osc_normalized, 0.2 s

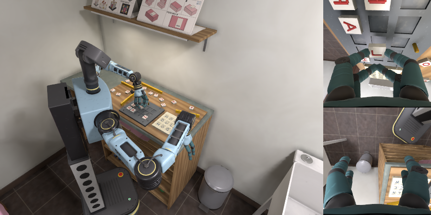R 392 -343 163, 0 0 -100, -50 86 0, 112, tips 19 -66 131, 19 66 131, -19 66 131, -19 -66 131. L 385 176 72, 8 -45 -89, 90 41 -13, 27, tips 19 21 130, 19 -22 131, -19 -5 126, -19 5 126. Base. Camera -15 -844 967, 37 68 -64, 90 -44 5

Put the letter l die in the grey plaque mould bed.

[0.002, 0.000, -0.001, 0.000, 0.000, 0.000, -1.00, 0.000, 0.000, 0.000, 0.000, 0.000, 0.000, 0.000, 0.000, 0.000, 0.000, 0.000, 0.000, -0.002, 0.002, -0.005, 0.000, 0.004, 0.005, 0.78, 0.000, 0.000, 0.000, 0.000, 0.000, 0.000, 0.000, 0.000, 0.000, 0.000, 0.000, 0.000, 0.000, 0.000, 0.000]
